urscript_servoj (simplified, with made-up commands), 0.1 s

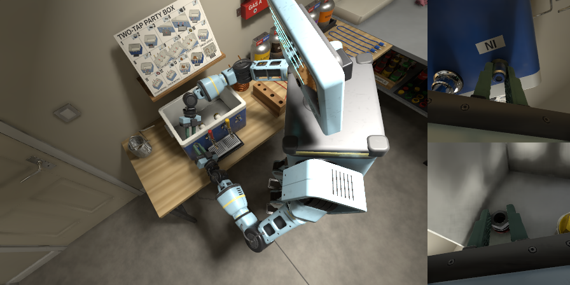R joints 85 20 -79 62 108 -61 -114, 583 -18 161, 0 67 -74, -59 -60 -55, 26. L joints 38 29 -51 100 -18 -7 24, 533 31 160, 73 -69 -2, 59 62 52, 20. Torso joints 496. Base. Camera 199 438 1079, 24 -42 -87, -96 -21 -16
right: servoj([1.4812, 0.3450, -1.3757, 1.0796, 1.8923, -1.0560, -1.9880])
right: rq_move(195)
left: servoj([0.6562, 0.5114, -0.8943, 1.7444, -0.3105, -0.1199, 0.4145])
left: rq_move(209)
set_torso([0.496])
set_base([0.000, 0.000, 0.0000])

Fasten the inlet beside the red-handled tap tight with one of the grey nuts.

right: servoj([1.4815, 0.3426, -1.3748, 1.0740, 1.8949, -1.0628, -1.9956])
right: rq_move(255)
left: servoj([0.6816, 0.5278, -0.9320, 1.7466, -0.5203, -0.1400, 0.2067])
left: rq_move(255)
set_base([0.000, 0.000, -0.0001])
